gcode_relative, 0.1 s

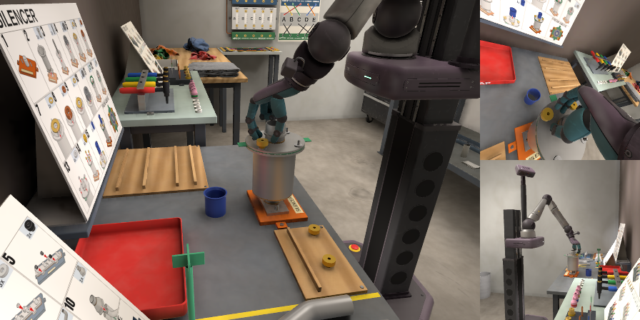R 439 203 200, 0 1 -100, 74 -67 0, 28, tips 15 25 124, 24 69 126, 6 68 125, -10 40 66, -21 39 59. Base. Camera 600 894 469, -14 -90 -42, -99 14 2

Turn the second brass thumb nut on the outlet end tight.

G91 G1 X0.9 Y15.9 Z0.0 A0.0 B0.0 C0.0 S27.9
